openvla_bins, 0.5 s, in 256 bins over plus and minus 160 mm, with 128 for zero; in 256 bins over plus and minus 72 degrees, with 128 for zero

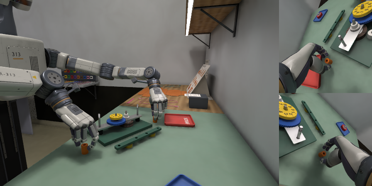R -182 167 512, 0 98 21, 95 6 -30, 35, tips 15 22 124, 24 72 126, 7 71 125, -10 40 63, -22 40 58. L 77 113 770, 1 98 20, -22 -19 96, 34, tips 15 -22 125, 24 -71 126, 6 -71 125, -10 -40 63, -22 -40 58. Base. Camera 1121, 0 -98 -20

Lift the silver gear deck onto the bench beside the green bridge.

132 71 133 129 145 131 133 128 122 128 128 134 128 128 134 128 128 128 130 128 128 129 116 77 114 128 111 127 135 128 134 128 128 122 128 128 121 128 128 128 130 128 128 128 128 128 128
